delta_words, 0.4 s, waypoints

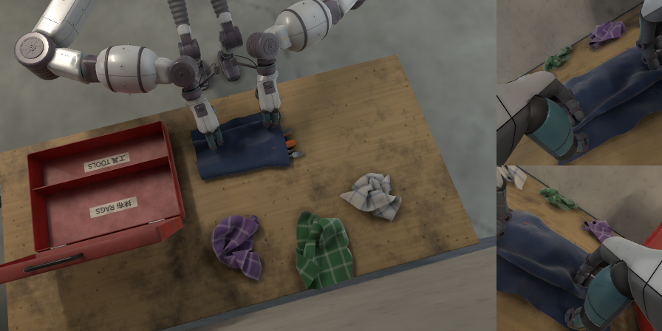R -159 1193 479, 9 99 -13, 30 -15 -94, 45, tips 21 22 154, 30 88 155, 6 88 154. L 19 1198 547, -1 99 -16, -29 15 95, 23, tips 22 -40 152, 30 -84 154, 6 -82 155. Base. Camera 2020, -3 96 29, 100 4 0

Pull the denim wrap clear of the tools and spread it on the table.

R left 1 down 3 away 7 tipaway 2 tipleft 1 close 27t501519497i500490498m500495499 L left 1 down 4 away 4 tipaway 2 open 6t499507501i500499500m500500500 B501500500
